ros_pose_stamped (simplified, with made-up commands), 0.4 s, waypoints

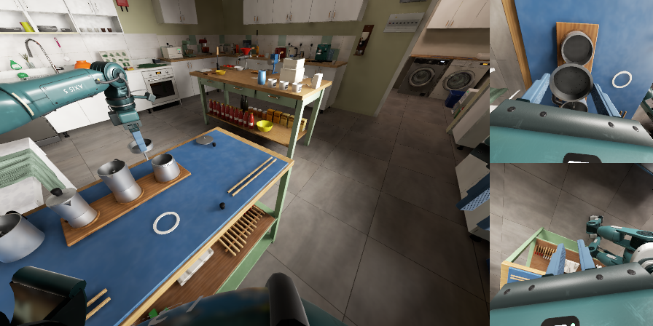R 331 -317 1092, -1 0 -100, -99 -11 1, 25. L 526 466 1015, -1 0 -100, -66 -75 1, 79. Base. Head 11 39. Camera 114 16 1312, 77 15 -62, 19 -98 0
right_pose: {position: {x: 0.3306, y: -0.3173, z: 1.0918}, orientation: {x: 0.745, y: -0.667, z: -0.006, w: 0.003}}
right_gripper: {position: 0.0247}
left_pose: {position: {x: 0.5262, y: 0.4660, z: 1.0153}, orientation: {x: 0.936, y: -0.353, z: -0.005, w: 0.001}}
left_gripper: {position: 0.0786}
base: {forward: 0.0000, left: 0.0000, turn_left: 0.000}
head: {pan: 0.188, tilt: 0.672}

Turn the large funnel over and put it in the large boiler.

right_pose: {position: {x: 0.3305, y: -0.3170, z: 1.0919}, orientation: {x: 0.745, y: -0.667, z: -0.007, w: 0.002}}
left_pose: {position: {x: 0.5529, y: 0.4376, z: 0.9993}, orientation: {x: 0.936, y: -0.353, z: -0.005, w: 0.001}}
left_gripper: {position: 0.0686}
